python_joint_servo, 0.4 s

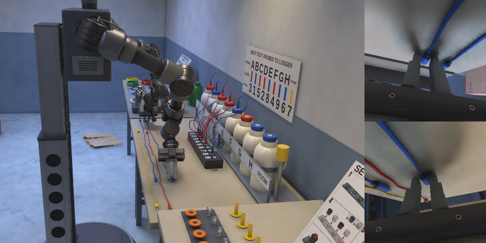R joints 68 -2 -142 80 -79 -11 100, 376 -273 778, -4 -66 -75, 100 -6 0, 15. L joints 65 36 -133 87 -73 -37 74, 350 514 776, -4 65 -76, -100 -6 0, 15. Torso joints 857. Base. Camera 118 -1598 1460, 20 93 -31, 98 -20 5
right.servo_j([1.181, -0.042, -2.480, 1.402, -1.384, -0.195, 1.739])
right.gripper.move(0.015)
left.servo_j([1.132, 0.623, -2.319, 1.525, -1.269, -0.651, 1.285])
left.gripper.move(0.015)
torso.move(0.857)
base.move(0.000, 0.000, 0.000)

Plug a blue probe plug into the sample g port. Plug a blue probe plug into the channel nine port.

right.servo_j([1.182, -0.037, -2.479, 1.409, -1.377, -0.204, 1.743])
right.gripper.move(0.000)
left.servo_j([1.126, 0.627, -2.307, 1.523, -1.274, -0.657, 1.280])
left.gripper.move(0.000)
